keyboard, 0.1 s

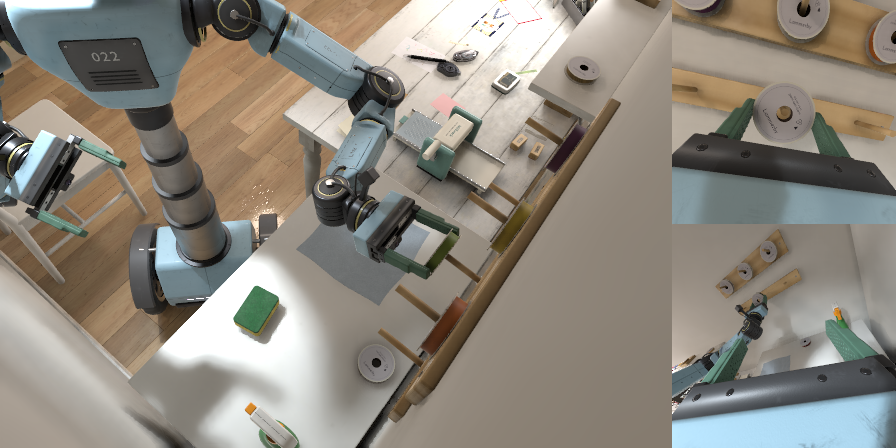R -339 657 409, 91 7 -41, -41 32 -86, 110. L 189 672 335, 76 -28 -59, -61 1 -79, 78. Camera 1965, 4 87 49, 100 -5 0

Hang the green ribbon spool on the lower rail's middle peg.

L> d9 f2 s6 x3
